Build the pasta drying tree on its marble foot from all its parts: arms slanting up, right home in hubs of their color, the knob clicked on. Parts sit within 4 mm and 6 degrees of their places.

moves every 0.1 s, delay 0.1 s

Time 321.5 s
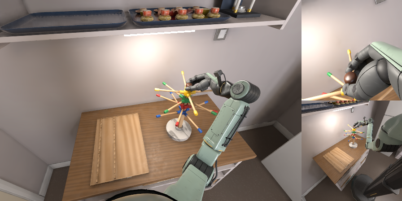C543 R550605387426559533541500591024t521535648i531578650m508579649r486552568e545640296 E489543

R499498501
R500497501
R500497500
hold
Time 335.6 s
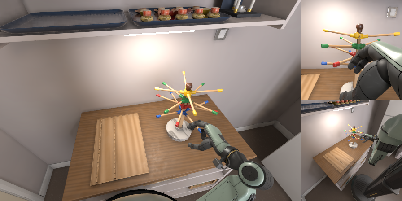C543 R544638335444572541517462591060t519517649i531596650m508596650r487548580e518668252 E489543

R487512509
R494509505
R498503501
hold
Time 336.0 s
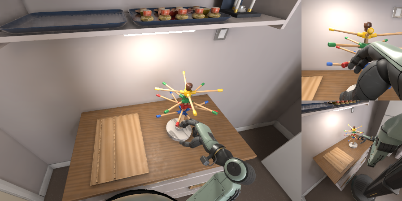C543 R539641338444572542517461590060t519517649i531596650m508596650r487548580e514669251 E489543

hold
R499499500
R498499501
R498499501
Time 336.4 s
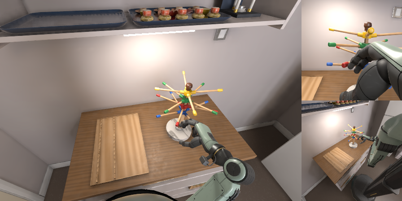C543 R539641338444571542517461590060t519517649i531596650m508596650r487548580e514669251 E489543

R498499500
hold
hold
hold
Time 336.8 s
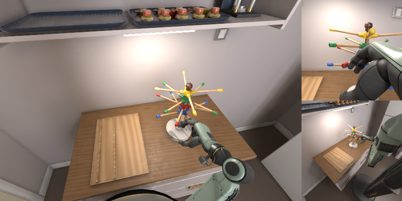C543 R538641338444571542517461590060t519517649i531596650m508596650r487548580e514669251 E489543

R507496496
R515493491
R520490486
R520491480
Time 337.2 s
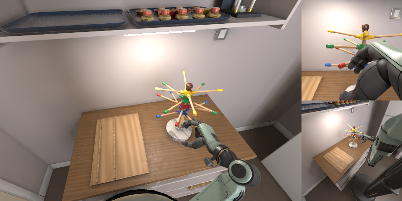C543 R542639336444571542517461590060t519517649i531596650m508596650r487548580e516669252 E489543

R510505471499499501500
R499520464498499501500
R491522460
R488517460500500499500
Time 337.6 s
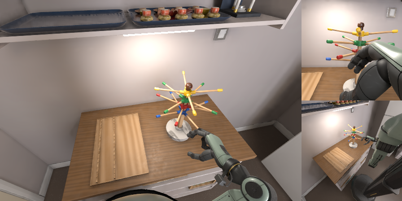C543 R545643320443571541517462591060t519517649i531596650m508596650r487548580e512670246 E489543

R489514465501500499500
R491512473
R495507485
hold
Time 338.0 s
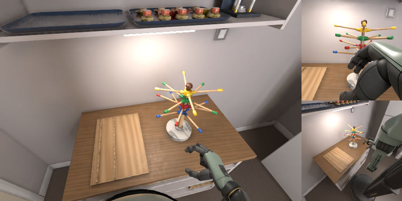C543 R541648308444571543518460590060t519517649i531596650m508596650r487548580e504671242 E489543

hold
hold
R499500500
hold
hold
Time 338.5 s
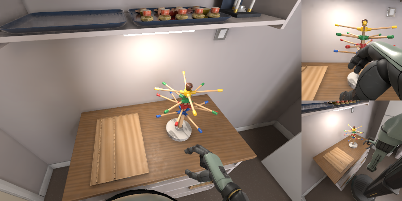C543 R541648308444571542517461590060t519517649i531596650m508596650r487548580e503671241 E489543

hold
hold
hold
hold
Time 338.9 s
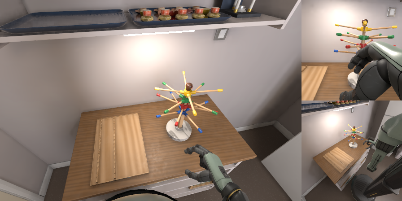C543 R541648308444571542517461590060t519517649i531596650m508596650r487548580e503671241 E489543

hold
hold
hold
hold
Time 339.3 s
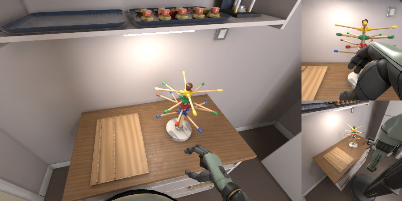C543 R541648308444571542517461590060t519517649i531596650m508596650r487548580e503671241 E489543

done
